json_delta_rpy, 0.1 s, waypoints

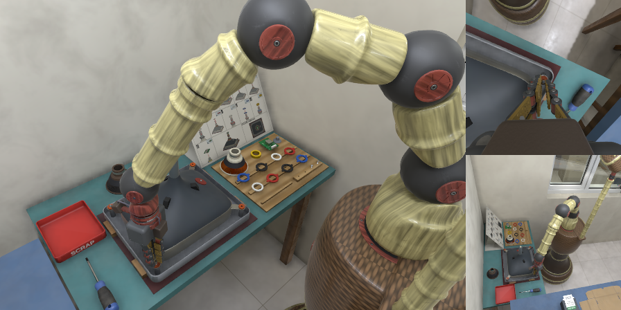R 517 333 71, 1 0 -100, -28 96 0, 8. Base. Camera 81 609 834, 45 -63 -63, -79 -61 5

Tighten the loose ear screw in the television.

{"arm": {"position": {"x": -0.5, "y": -4.0, "z": 0.0}, "rotation": {"roll": -0.1, "pitch": 0.4, "yaw": -42.5}, "grip": 0.00}, "base": {"forward": 0.5, "left": -0.1, "turn_left": 0.0}}
